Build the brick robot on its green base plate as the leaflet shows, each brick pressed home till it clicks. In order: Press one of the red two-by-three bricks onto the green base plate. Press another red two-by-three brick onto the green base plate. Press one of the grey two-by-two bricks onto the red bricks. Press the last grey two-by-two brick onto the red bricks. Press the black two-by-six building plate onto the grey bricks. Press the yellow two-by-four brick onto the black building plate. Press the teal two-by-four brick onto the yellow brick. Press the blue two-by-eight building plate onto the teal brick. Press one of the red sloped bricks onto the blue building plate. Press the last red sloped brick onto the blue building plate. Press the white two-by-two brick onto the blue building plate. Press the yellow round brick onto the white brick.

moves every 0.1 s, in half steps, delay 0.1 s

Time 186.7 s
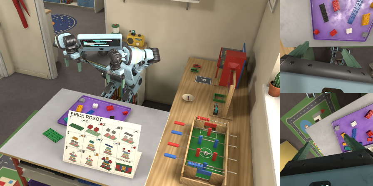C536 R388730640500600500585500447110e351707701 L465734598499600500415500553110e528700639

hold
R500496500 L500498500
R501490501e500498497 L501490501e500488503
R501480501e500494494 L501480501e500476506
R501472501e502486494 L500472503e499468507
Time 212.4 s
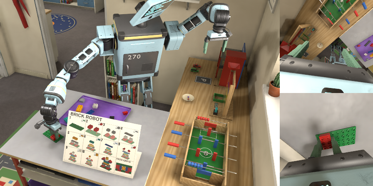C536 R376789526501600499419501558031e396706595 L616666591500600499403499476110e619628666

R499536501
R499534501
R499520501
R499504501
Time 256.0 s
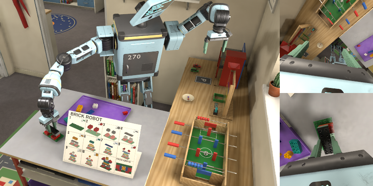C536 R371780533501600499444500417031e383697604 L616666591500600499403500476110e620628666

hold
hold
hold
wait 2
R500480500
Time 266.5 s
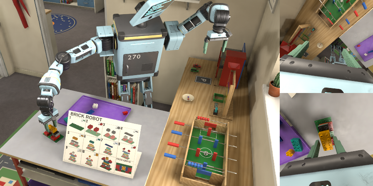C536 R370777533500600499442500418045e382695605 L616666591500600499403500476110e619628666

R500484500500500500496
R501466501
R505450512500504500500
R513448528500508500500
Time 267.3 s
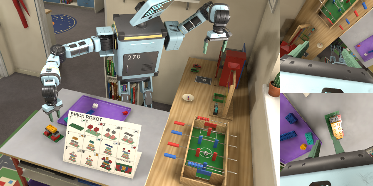C536 R376767546500600500435500424041e372689618 L616666591500600499403500476110e620628666

R539538577501514499500
R534544570501514499500
R526548555501512499500
R519550538501510499500
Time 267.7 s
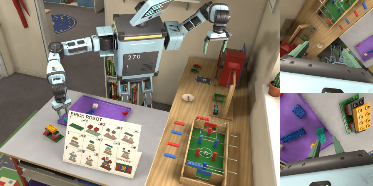C536 R384775562500600500427500431041e366690630 L616666591500600499403500476110e620628666

R511540521503506500500
R502528507500504500500
R500514500500502500500
R500506500
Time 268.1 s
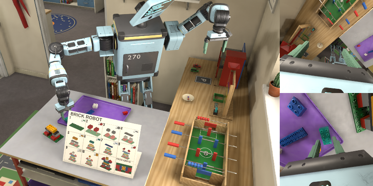C536 R386783566500600500424500435041e366691631 L616666591500600499403500476110e620628666

hold
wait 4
R500506500
R501510499
R503514500
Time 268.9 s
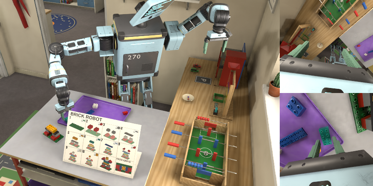C536 R386784565500600501424501435041e366691630 L616666591500600499403500476110e620628666

R500518500
R499520501
R500518500
R500512500
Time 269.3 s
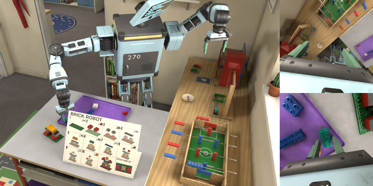C536 R386787565500600501424501435041e367692628 L616666591500600499403500476110e620628666

R500506500
hold
hold
R500500500500500500460
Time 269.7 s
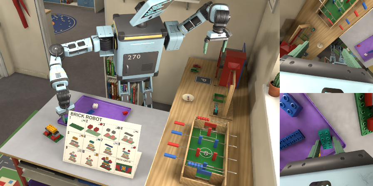C536 R386789566500600501424501435041e367692627 L616666591500600499403500476110e620628666

hold
hold
hold
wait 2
R500482500
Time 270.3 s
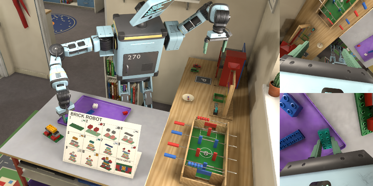C536 R386789566500600501424501435031e367692627 L616666591500600499403500476110e620628666

R500462497
R495446490500496500500
R489440482500490500500
R479438463500488500500
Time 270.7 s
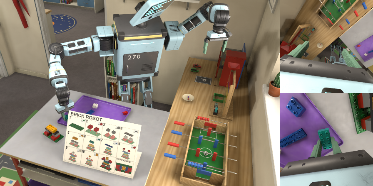C536 R386782565500600501425501434031e366691630 L616666591500600499403500476110e620628666

R470442444500488500500
R465450431500486500500e517490459
R460460427500486500500e525488445
R457468422500486500500
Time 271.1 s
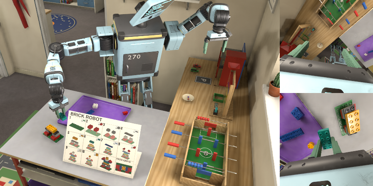C536 R380769554500600500432501427031e368689626 L616666591500600499403500476110e620628666

R457480425500486500500
R466500435499488501500
R473520449499490501500
R483526471499492501500
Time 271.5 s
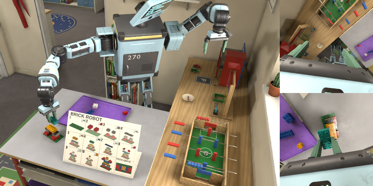C536 R371765538501600501440501420031e376689612 L616666591500600499403500476110e620628666

R492524491
R499516499
hold
hold
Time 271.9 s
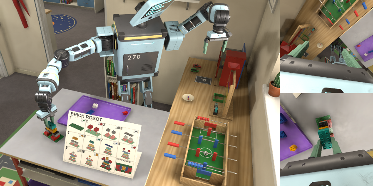C536 R369770534500600500443500418031e380692607 L616666591500600499403500476110e620628666

hold
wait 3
R499504501
R499508501
R499510501
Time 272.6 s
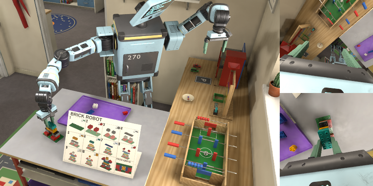C536 R369770534500600500443500418031e380692607 L616666591500600499403500476110e620628666

R501510501
R499504501
hold
R499500499
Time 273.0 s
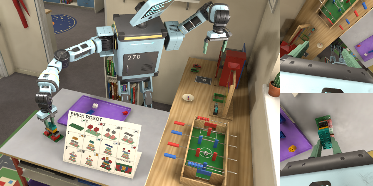C536 R369772534500600500443500418031e380692607 L616666591500600499403500476110e620628666

R501500499
R503500500
R500502503
R499514501
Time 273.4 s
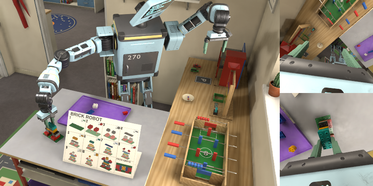C536 R369772534500600500443500418031e380692607 L616666591500600499403500476110e620629666

R499526499
R499536499
R499542499
R499544499
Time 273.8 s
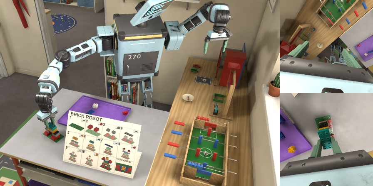C536 R369773534500600500443500418031e381693606 L616666592500600499403499476110e620628666

hold
R499524499
R499504499
R499500499
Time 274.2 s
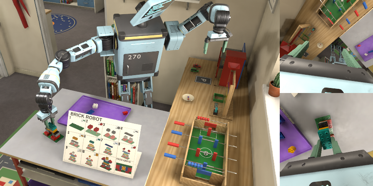C536 R369773534500600499443500418031e381693606 L616667591500600500403499476110e620629666

hold
hold
hold
hold
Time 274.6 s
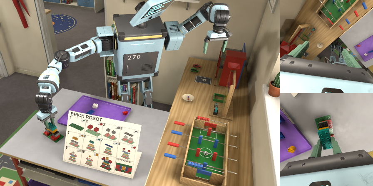C536 R369773534500600500443500418031e381693606 L616666591500600499403500476110e620629666

R500500500500500500514
hold
hold
hold
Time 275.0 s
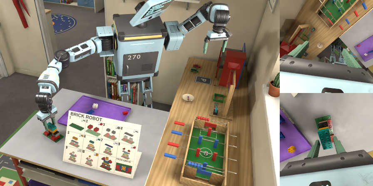C536 R369773534500600500443500418045e380693606 L616666591500600499403500476110e620628666

hold
R499502501
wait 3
R500480500
R503460503500502500500
R516450515500520500500
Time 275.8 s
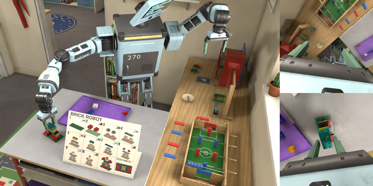C536 R369771534500600500443500418045e380692607 L616666591500600499403500476110e620629666

R533454532500540500500
R551472554500554500500
R565498568500560500500
R571516574500562500500
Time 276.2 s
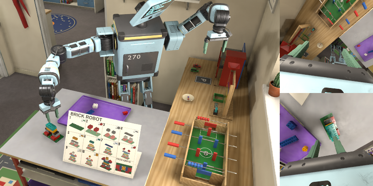C536 R376762541500600499424500436045e373688616 L616666591500600499403500476110e620628666

R574524573501564499500
R572528572501564499500
R570528572501564499500
R571530574501564499500
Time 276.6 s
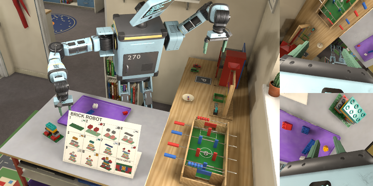C536 R391766557500600499403500477045e367689627 L616666591500600499403500476110e620629666

R570534572500564500500
R568538571501564501500
R565544565501562499500
R553548555501556499500
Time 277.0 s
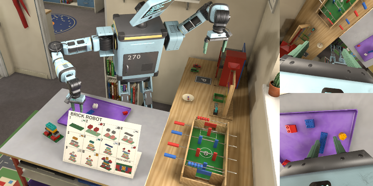C536 R406773573500600500403500525045e365690632 L616666591500600499403500476110e620628666

R539548540500546500500
R524542524500532500500
R509530511501518499500
R501516501501508499500e504496490
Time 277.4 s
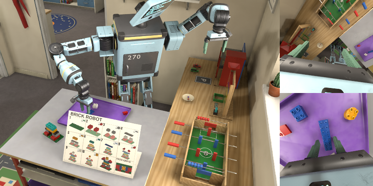C536 R415783582500600501417500556045e366692630 L616666591500600499403500476110e620628666

R500506500500504500500
hold
hold
R499500499
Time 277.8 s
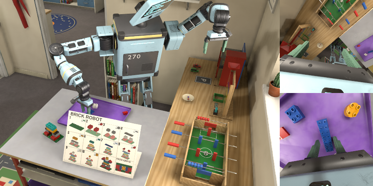C536 R415785583500600501420500560045e367691628 L616666591500600499403500476110e619628666

hold
hold
hold
R500512500
R500524500
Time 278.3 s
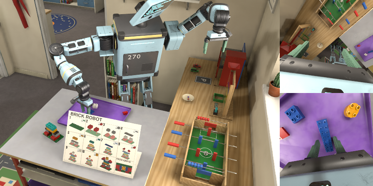C536 R415785583500600501420500560045e367691629 L616666591500600499403500476110e619628666

R500524500500498500500
R500518500
R500512500
hold
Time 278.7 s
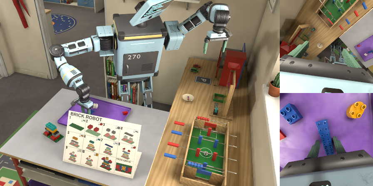C536 R415790582500600501419500559045e368692626 L616666591500600499403500476110e619628666

hold
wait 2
R500500500500500500460
R500500500500500500460
R500500500500500500460
